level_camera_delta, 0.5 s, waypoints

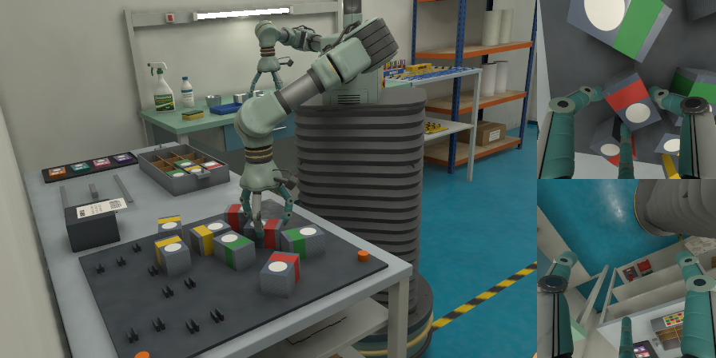R -12 278 1797, 0 100 0, -40 0 -92, 142, tips 0 -82 147, 71 41 147, -71 41 147. L -40 425 887, 0 100 0, -24 0 -97, 67, tips 0 42 147, 36 -21 147, -35 -21 147. Base. Camera 478, -3 34 94, 100 8 0

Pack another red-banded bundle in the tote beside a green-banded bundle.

R500500500500498500500 L500502500500500501480t500490498i492508498m509508497 B500500500
